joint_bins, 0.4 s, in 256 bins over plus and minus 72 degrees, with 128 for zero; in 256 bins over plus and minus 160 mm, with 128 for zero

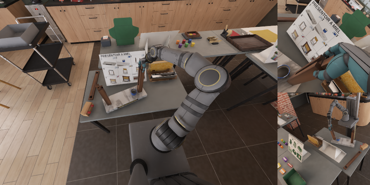R joints 59 39 74 99 -32 40 5, 535 46 273, -14 15 -98, 95 31 -8, 34, tips 12 15 104, 17 62 105, 3 63 105. Torso joints 572. Base. Camera 9 148 771, 54 -8 -84, -15 -99 0

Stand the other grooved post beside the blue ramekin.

135 114 131 147 126 109 135 63 128 128 128 128 128 128 128 128 128 128 128 128 128
